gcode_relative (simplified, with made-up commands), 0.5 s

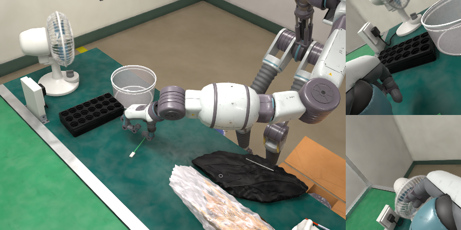R 683 -407 423, 74 32 -60, 24 -95 -20, 119, tips 21 -14 152, 30 130 154, 6 130 155. L 850 -125 51, 2 -7 -100, -28 96 -8, 15, tips 24 -33 133, 25 -84 135, 8 -54 93. Camera 1494 544 961, -59 -47 -66, -67 74 6

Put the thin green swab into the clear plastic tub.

T1 G91 G1 X-0.1 Y-0.1 Z0.0
T2 G91 G1 X10.5 Y5.7 Z-23.9 A0.0 B0.0 C0.0 S11.4
T2 M100 (thumb) 0.2 -0.9 -0.5
T2 M100 (index) 0.7 2.6 -0.8
T2 M100 (middle) 0.2 -1.2 -1.6
